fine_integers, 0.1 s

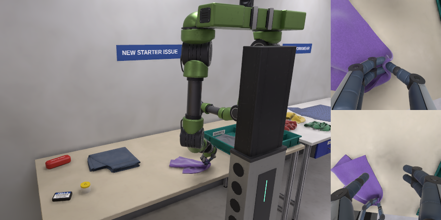R 525 -104 137, 7 0 -100, 26 -97 2, 75, tips 0 -47 146, 12 46 147, -12 46 146. L 332 -94 40, 43 -24 -87, -22 -96 16, 0, tips 0 8 143, 12 -9 145, -12 -7 144. Base. Camera -768 883 815, 83 -49 -28, -51 -86 0
52526,-10354,13741,31045,4128,1146,7516,0,-4658,14570,1152,4571,14653,-1152,4565,14650,33217,-9394,3954,28396,-2576,6860,0,0,831,14258,1152,-920,14514,-1152,-707,14410,0,0,0

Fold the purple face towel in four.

52269,-7215,10970,30917,5077,943,6076,0,-3858,14570,1152,3671,14653,-1151,3665,14650,33217,-9360,3960,28330,-2481,6909,0,0,-549,13599,1151,346,13976,-1151,285,13941,-13,7,2
